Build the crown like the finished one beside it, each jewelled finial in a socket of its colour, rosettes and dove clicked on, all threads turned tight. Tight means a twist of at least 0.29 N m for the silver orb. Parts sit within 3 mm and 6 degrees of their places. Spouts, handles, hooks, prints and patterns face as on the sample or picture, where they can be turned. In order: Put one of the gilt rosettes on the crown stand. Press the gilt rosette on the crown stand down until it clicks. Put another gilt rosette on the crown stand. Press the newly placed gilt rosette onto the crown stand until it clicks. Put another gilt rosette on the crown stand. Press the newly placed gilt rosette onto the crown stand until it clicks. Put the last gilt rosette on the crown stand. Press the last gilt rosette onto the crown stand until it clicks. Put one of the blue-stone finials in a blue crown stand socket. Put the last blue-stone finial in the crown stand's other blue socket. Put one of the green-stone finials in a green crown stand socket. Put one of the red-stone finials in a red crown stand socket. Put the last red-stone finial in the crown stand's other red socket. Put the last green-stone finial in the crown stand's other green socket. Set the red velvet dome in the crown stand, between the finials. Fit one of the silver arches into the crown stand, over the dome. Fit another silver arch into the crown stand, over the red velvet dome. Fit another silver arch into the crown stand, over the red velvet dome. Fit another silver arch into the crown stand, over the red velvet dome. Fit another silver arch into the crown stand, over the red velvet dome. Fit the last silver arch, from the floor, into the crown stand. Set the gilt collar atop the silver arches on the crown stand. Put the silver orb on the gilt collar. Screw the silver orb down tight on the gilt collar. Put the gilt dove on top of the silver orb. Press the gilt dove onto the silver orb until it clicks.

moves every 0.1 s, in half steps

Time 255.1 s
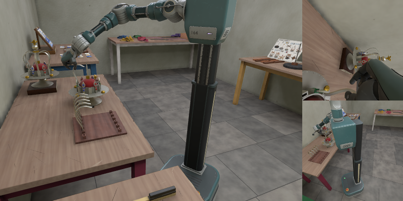C524 R382588553499583555400496505008t515530625i515564625m507544573r490540565l478540558e457508580

R545494392500484502500m499500501l501500501
R546498387500482500500l501500501
R548502387502482500500m500500501
R548506389502482501500
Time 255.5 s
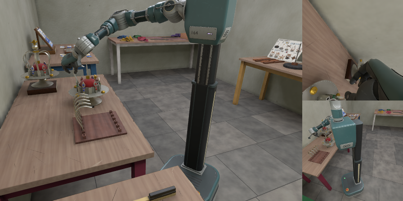C524 R391587528492583555400495492008t515530625i515564625m506543574r490540566l479539559e456518574

R548510389500480502500
R548512389500480502500
R548518389500482502500e498556436
R546522389500482502500e499550430
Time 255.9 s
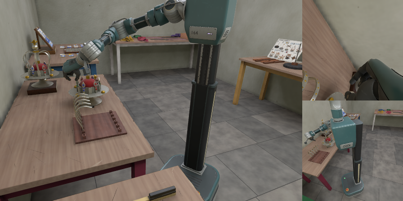C524 R399589507483582554402494480008t515530625i515564625m507543574r490540566l479539559e455531562

R545524392500482502500
R547526393500480502500
R546528396500482502500
R544528398500484502500
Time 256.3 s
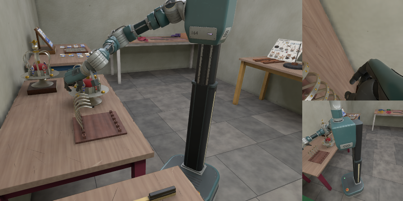C524 R409595482475582552406493466008t515530625i515564625m507543574r490540566l479539559e457542546

R540530405500488502500
R535532417499490502500
R527538437
R520540458e517516454
